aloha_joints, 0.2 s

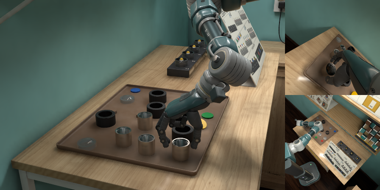R joints 71 61 -94 103 41 -88 117, 521 -347 42, 0 -1 -100, 41 -91 1, 52, tips 15 14 125, 24 80 125, 6 80 126, -10 40 66, -21 39 60. Torso joints 777. Base. Camera 1167 64 494, -71 -58 -39, -62 78 -3
[1.243, 1.066, -1.633, 1.803, 0.719, -1.543, 2.036, 0.54, 0.015, 0.014, 0.125, 0.024, 0.080, 0.125, 0.006, 0.080, 0.126, -0.010, 0.040, 0.066, -0.021, 0.039, 0.060, 0.777, 0.000, 0.000, 0.000]

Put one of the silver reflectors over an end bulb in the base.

[1.244, 1.066, -1.632, 1.803, 0.720, -1.543, 2.036, 0.44, 0.015, 0.019, 0.124, 0.024, 0.075, 0.125, 0.006, 0.075, 0.126, -0.010, 0.040, 0.066, -0.021, 0.039, 0.060, 0.777, 0.000, 0.000, 0.000]
